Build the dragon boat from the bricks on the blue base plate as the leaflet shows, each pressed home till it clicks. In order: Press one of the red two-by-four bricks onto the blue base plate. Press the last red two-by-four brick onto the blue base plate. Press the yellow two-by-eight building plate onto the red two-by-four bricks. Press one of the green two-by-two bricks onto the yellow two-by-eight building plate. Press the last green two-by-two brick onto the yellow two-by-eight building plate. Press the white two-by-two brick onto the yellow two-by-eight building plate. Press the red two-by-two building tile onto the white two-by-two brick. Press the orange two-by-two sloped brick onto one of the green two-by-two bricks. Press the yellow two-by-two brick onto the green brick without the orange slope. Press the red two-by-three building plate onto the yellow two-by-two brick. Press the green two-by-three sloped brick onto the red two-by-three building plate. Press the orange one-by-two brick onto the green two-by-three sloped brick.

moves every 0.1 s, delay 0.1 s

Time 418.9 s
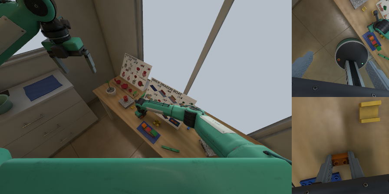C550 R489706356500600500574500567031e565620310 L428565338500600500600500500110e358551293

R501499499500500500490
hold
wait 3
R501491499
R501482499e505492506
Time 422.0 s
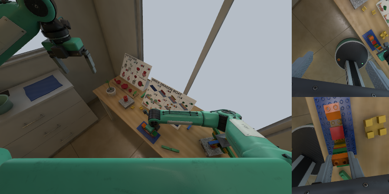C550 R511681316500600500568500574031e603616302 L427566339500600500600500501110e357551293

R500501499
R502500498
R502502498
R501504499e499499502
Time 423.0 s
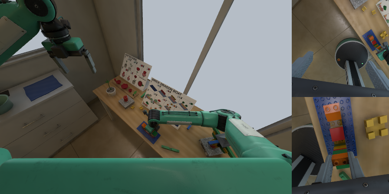C550 R511683316500600500568500574031e603615303 L427566339500600500600500500110e357551294

hold
hold
hold
hold
hold
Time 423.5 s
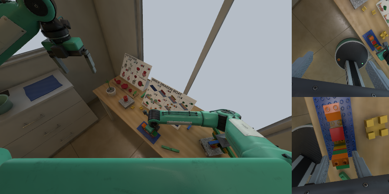C550 R511683316500600500568500574048e603616303 L427565339500600500600500500110e357551293

hold
R500492499
R501483499
R502472498
R505465495
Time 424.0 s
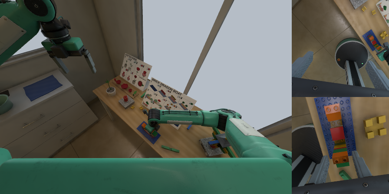C550 R511680316500600500568500574048e603614303 L427565339500600500600500500110e357551293

R512461490
R518461483
R521465481
R520471482e519485498
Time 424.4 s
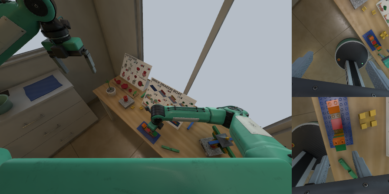C550 R515664312500600500568500574048e609609304 L427566338500600500600500501110e358551293

R515478486
R510485491
R505493495
R502498497
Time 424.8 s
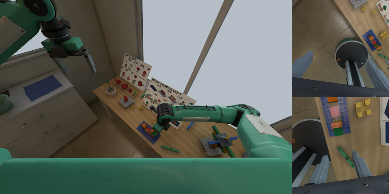C550 R521654306500600500568500574048e615604303 L427565339500600500600500500110e357551294

hold
hold
hold
hold
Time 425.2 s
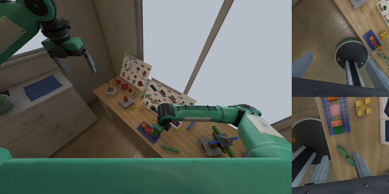C550 R522654306500600500568500574048e615604303 L427565339500600500600500500110e357551293

hold
hold
hold
hold
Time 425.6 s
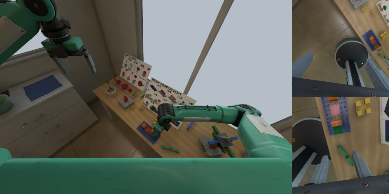C550 R522654306500600500568500574048e615604303 L427565339500600500600500500110e357551293

done
